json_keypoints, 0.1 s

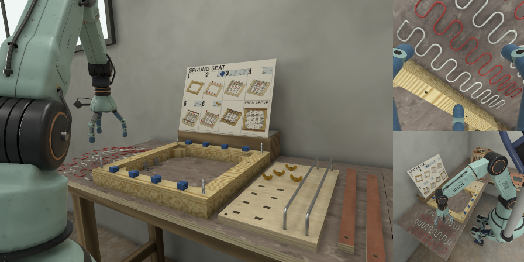R 364 356 118, 3 10 -99, 97 25 5, 124, tips 0 -71 147, 60 34 147, -60 35 147. Base. Camera -200 -458 283, 81 56 -18, 56 -83 -4
{"arm": {"points": [360.5, 344.1, 237.6, 294.4, 338.2, 114.4, 433.5, 373.5, 121.9], "thumb": [0.0, -70.8, 147.4], "index": [59.8, 34.5, 147.4], "middle": [-60.3, 34.8, 147.3]}, "base": [0.0, 0.0, 0.000]}

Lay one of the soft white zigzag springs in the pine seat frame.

{"arm": {"points": [387.7, 384.9, 236.1, 331.4, 381.2, 112.9, 451.1, 418.8, 121.3], "thumb": [0.0, -60.3, 147.9], "index": [48.3, 27.9, 148.5], "middle": [-48.7, 28.2, 148.5]}, "base": [0.2, 0.0, 0.000]}
